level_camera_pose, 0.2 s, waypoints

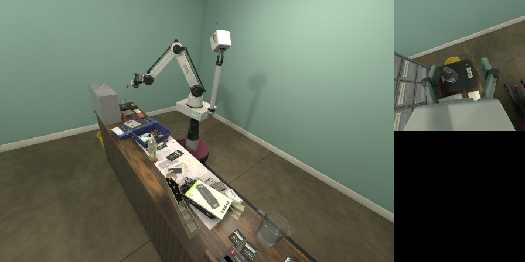R -675 649 1838, -54 59 60, 80 15 58, 101. Base. Camera 902, 6 53 84, 99 -10 0
R331662709446559560580515558101 B500500500

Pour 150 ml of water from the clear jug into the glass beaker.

R337655705435544562573511568101
